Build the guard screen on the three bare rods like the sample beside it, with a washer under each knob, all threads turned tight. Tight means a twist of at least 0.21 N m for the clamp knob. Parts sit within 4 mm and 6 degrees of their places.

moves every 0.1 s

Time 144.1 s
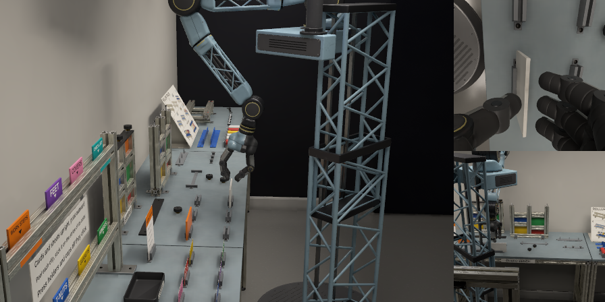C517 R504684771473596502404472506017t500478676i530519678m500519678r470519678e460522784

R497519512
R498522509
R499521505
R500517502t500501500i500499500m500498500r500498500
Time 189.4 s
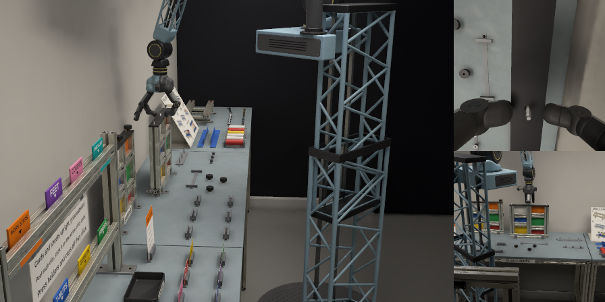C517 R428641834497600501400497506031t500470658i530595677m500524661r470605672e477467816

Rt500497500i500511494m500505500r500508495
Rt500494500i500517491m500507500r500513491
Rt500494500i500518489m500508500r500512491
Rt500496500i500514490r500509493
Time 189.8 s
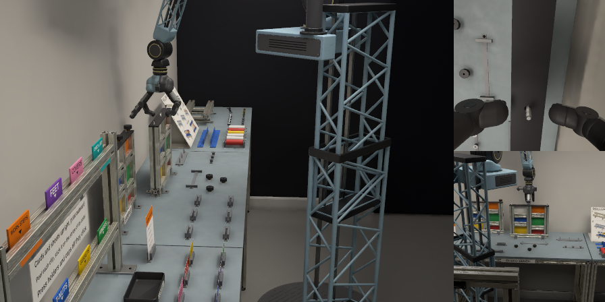C517 R428641834497600501400497506044t500465658i530612667m500532661r470618663e477467816

Rr500507494
Ri500508494r500506495
hold
hold
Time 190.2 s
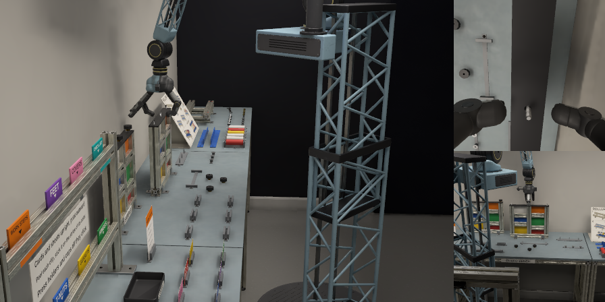C517 R428641834497600501400497506047t500464658i530618663m500534661r470624658e477467816

R500490500i500505496
R501480503t500501500i500506495m500499499
R510475515500502500500t500504500m500496499
R520478529499504500500t500508500m500493500
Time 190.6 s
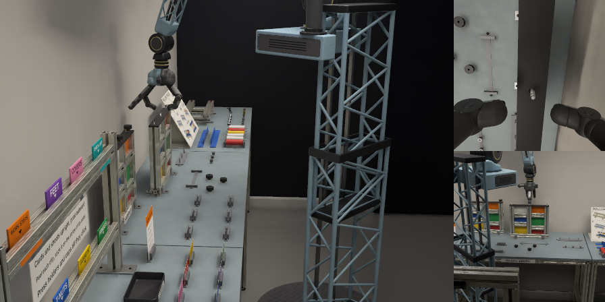C517 R430633838497600501400497508043t500466658i530624658m500532660r470624657e480462817

R529488543499505500500t500510500m500490500
R534498550499505499500t500506500m500495500
R535504553500506499500m500495500
R535505553500506500500t500502500
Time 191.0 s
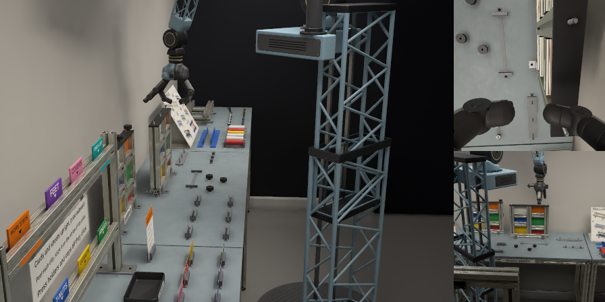C517 R444632859497600500401497516028t500473658i530625657m500524660r470624657e489459831

R535509553500506500500t500502500
R534513553500506500500t500500499m500497499
R531520551500505500500t500504497i500497502m500491496r500497502
R529525550500505500500t500500499i500500499m500499500r500500499
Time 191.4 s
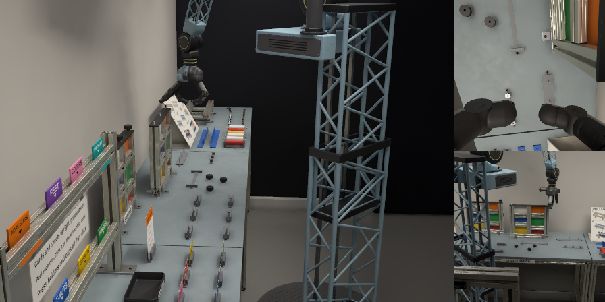C517 R458639881497600500403497523020t500475657i530623659m500518658r470621660e497463849

R526531548500505500500t500501500i500501499m500503501r500502498
R524535546501505500500t500500501m500505502r500503497
R521540543501505500500
R518544541501505500500r500505496
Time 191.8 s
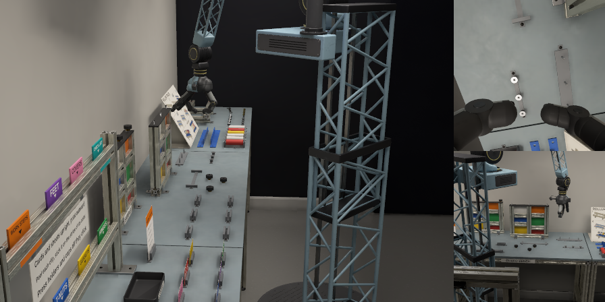C517 R467655901498600500405498531024t500475658i530625657m500522660r470619662e503478864

R516547539500504500500r500505496e508548526
R515549537500504501500
R514549536501504501500r500503497
R514549536501504501500
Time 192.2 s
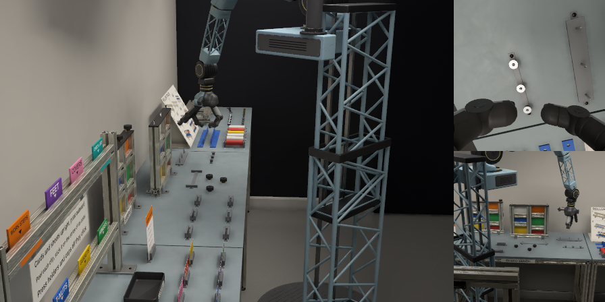C517 R474675917498600500407498536024t500475658i530625657m500522660r470624658e507500875

R513549536501504501500
R514550537501504500500
R513549536501504500500
R512545533502503501500
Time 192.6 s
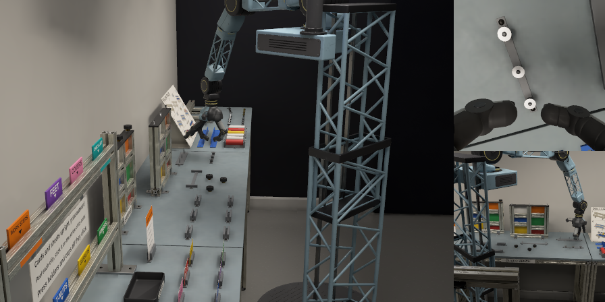C517 R479697933498600500409499542024t500475658i530625657m500522660r470624657e514526882

R510534525502502501500
R506523517501502501500
R502511509
hold
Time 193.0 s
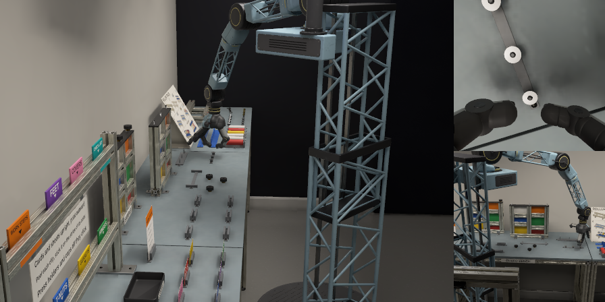C517 R482705939498600500410498544024t500475658i530625657m500522660r470624657e519541883

hold
hold
hold
hold
R499507500
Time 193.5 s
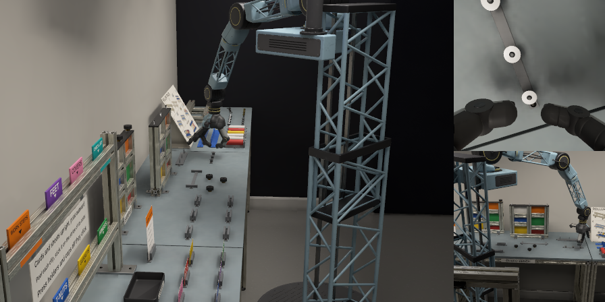C517 R482705939497600501410497544024t500475658i530625657m500522660r470624657e518540883

R498514501
R499517500
R499514501t500502500m500498500
R500508500t500505500m500495500
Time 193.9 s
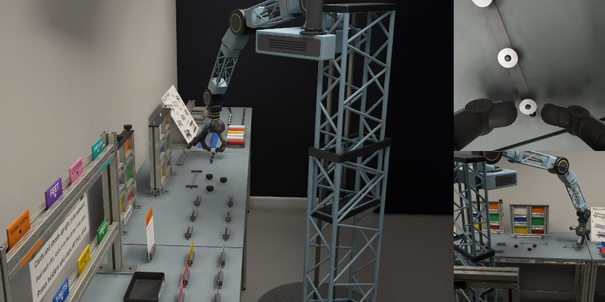C517 R481711939498600500410498544024t500475658i530625657m500522660r470624657e519548882

R500503500
Rt500504500m500495500
Rt500503500m500495500
Rt500503500m500495500
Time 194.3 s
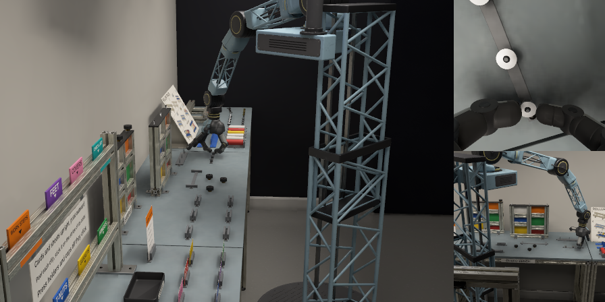C517 R481712939497600501410497544013t500480658i530625657m500516660r470624657e519549882

Rt500503500m500495500
Rt500499500m500499500
Rt500501499i500497502m500497498r500498502
Rt500502498i500493506m500496497r500493506
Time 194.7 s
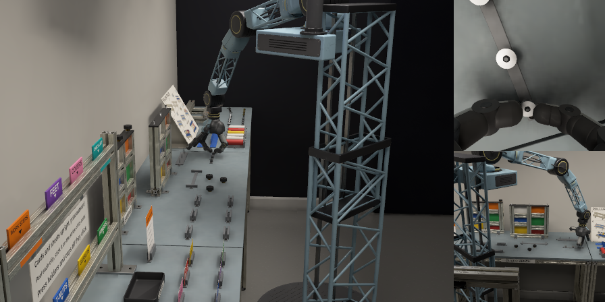C517 R481712939497600501410497544010t500481658i530624658m500514660r470624657e519549882

R501500500t500503498i500493506m500495497r500493506
R501496500t500503499i500492506r500492506
R500490500i500492506m500495498r500492506
R499480499i500492506r500492506
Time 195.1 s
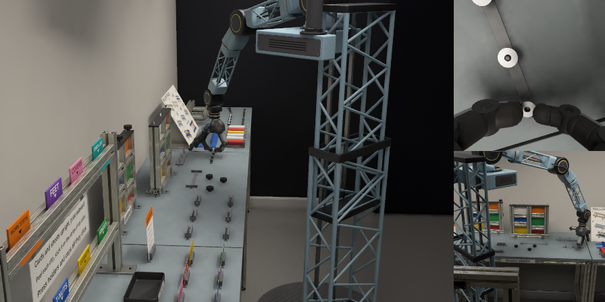C517 R481710939497600501410497544009t500481658i530614665m500514660r470615665e519547882

R496471495i500492505r500492505
R488462486500501500500
R480458475i500495503r500496502
R475456468500502499500i500497502r500496502
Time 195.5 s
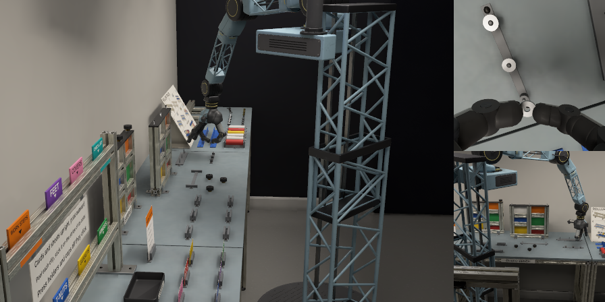C517 R477695933497600501411496545009t500481658i530606670m500514660r470607670e514528882

R473457465500502499500
R473458465499502499500
R473459465499502499500
R472459465499502500500
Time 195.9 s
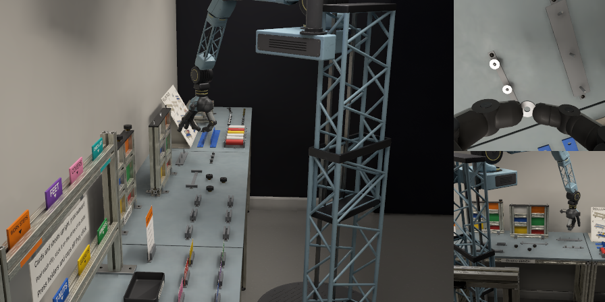C517 R466677919497600502412497548009t500481658i530604672m500514660r470604672e503507873

R472458464499502500500
R472458465499502499500
R472458465499502499500
R472459465499502500500e481463465
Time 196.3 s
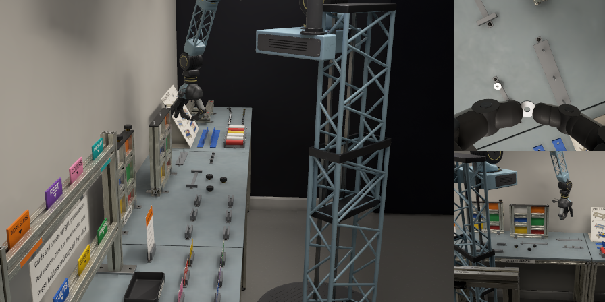C517 R454659903497600502414497550009t500481658i530604672m500514660r470604672e495490861

R473459465500502500500e483464464
R472460464500502499500
R472461464499502499500
R471465463499502499500
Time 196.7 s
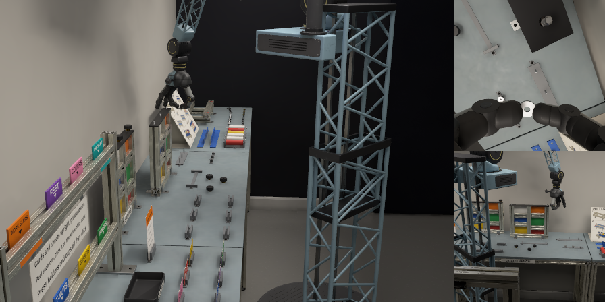C517 R442642888497600502415497553009t500481658i530604672m500514660r470604672e489475846

R473469465500502500500
R478479471500502500500
R485489480
R492496491
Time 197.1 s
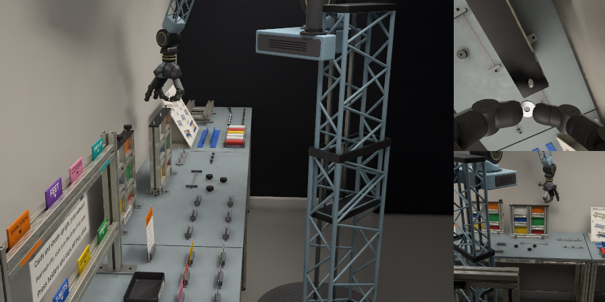C517 R433633875498600502417497555009t500481658i530604672m500514660r470604672e485468834

hold
hold
hold
R498503497
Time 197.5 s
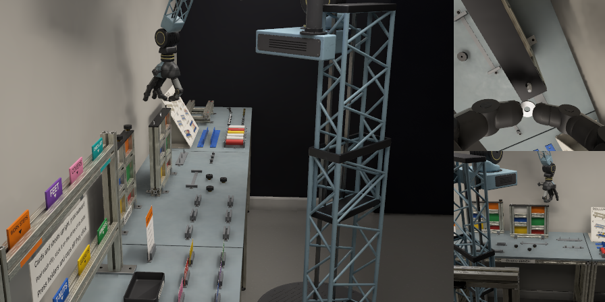C517 R432632874498600502417497555009t500481658i530604672m500514660r470604672e485468833

R495506495
R494507494
R495507495
R498507497
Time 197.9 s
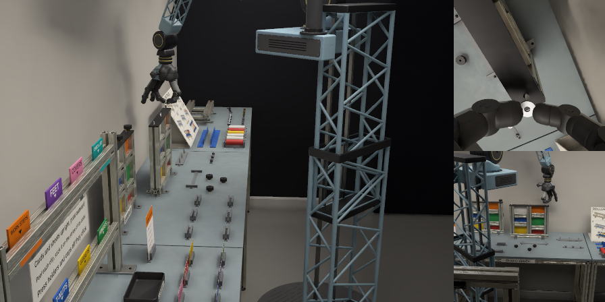C517 R430635872498600501417497555009t500481658i530604672m500514660r470604672e483470832

R500506499
R500506500
R500507500
R500508500
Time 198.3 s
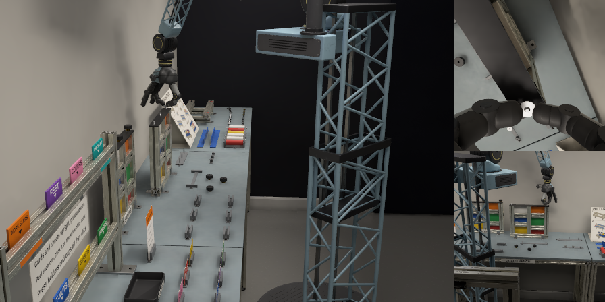C517 R430638872498600501417497555009t500481658i530604672m500514660r470604672e482472833

R500508500
R501506500
R501502500
hold
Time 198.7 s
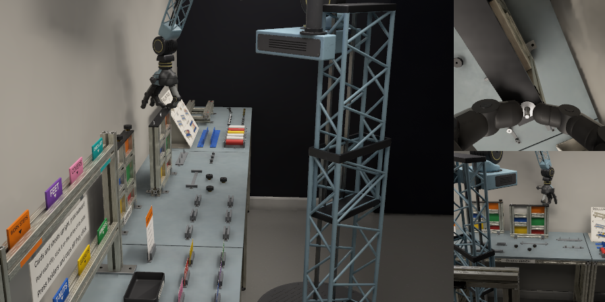C517 R430640872498600501417497555009t500481658i530604672m500514660r470604672e481474833

hold
Rt500502499m500496498
Rt500501500m500499500
Rt500499500m500501500
hold
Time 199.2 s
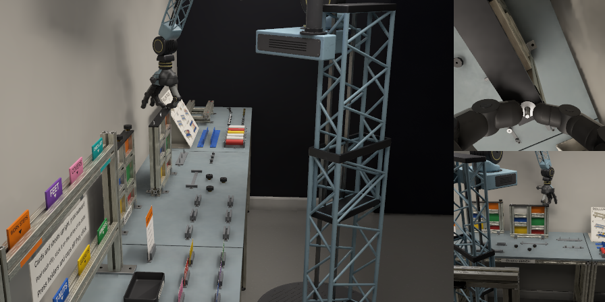C517 R430640872498600501417497555010t500481658i530604672m500514660r470604672e481474833

Rt500498500m500501500
Rt500498500m500502500
Rt500496500m500503500
Rt500496500
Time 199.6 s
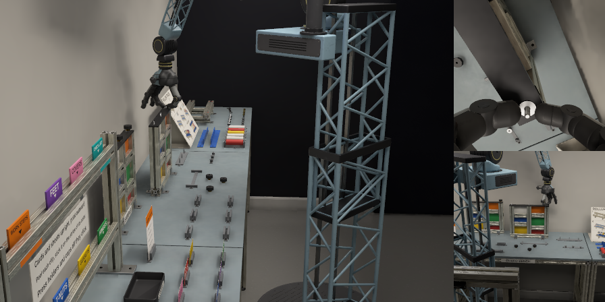C517 R430640872498600501417497555015t500478658i530604672m500516660r470604672e481474833

Rt500496500
hold
R500499500t500498500m500501500
R500491500t500497500i500508495m500505500r500508495
R502485502t500498501i500514491r500513492
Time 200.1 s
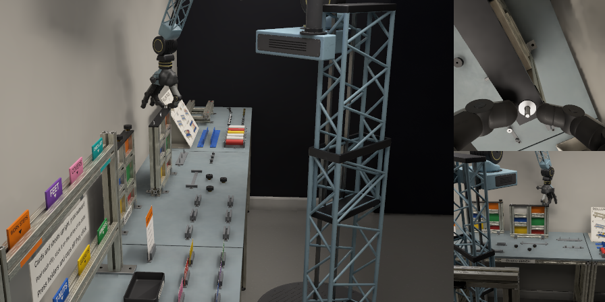C517 R430639872498600501417497555020t500475657i530606671m500519660r470605671e482473833

R510493510t500500501i500516489r500516489
R519509519500499500500t500501500i500512491r500512491
R526527526499498500500i500507494r500508494
R529538530499498500500r500505496
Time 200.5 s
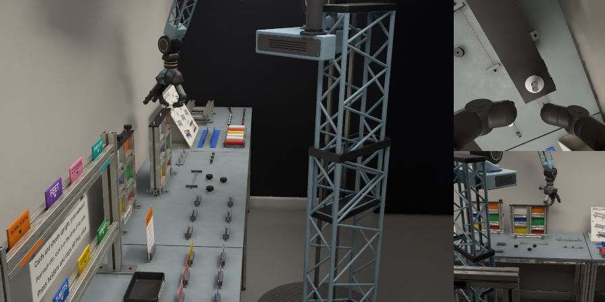C517 R436642879498600501416497554024t500475658i530622659m500522660r470622659e485474840

R531542530500498500500i500502498
R530542530501498500500i500503497
R530542530500498500500r500502498
R531543530500498501500
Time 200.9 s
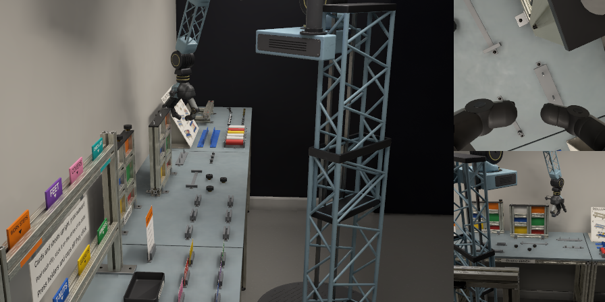C517 R449660892499600501414498551024t500475658i530622659m500522660r470622659e489489854

R531542530500498501500
R530542530501498501500
R530542530501498500500
R530542529500498500500
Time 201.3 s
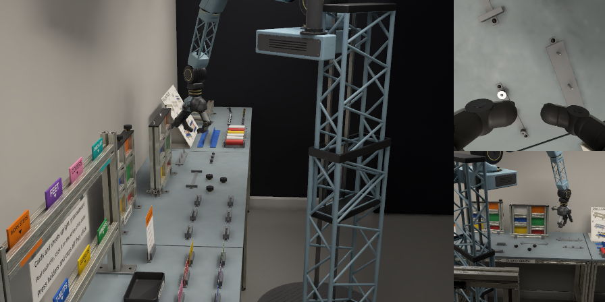C517 R462679905498600501412498548024t500475658i530622659m500522660r470622659e497505867

R530542530500498501500
R530542530501498501500
R529540528501498501500
R527537525501498500500
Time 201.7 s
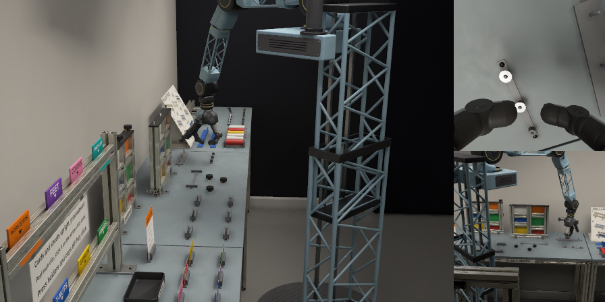C517 R474697917498600501411498546024t500475658i530622659m500522660r470622659e507523877

R521528520
R514519513501499501500
R506508507
R502503502
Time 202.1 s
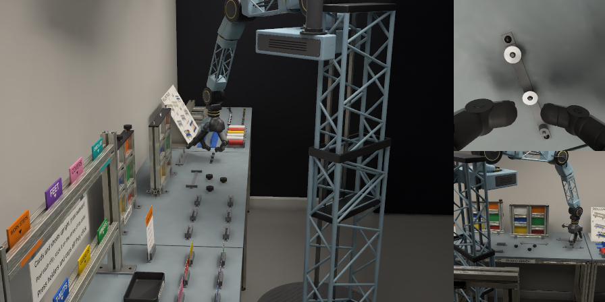C517 R481706924497600501410497544024t500475658i530622659m500522660r470622659e513533881

R500500500500500500500
R500500499
hold
R500500500
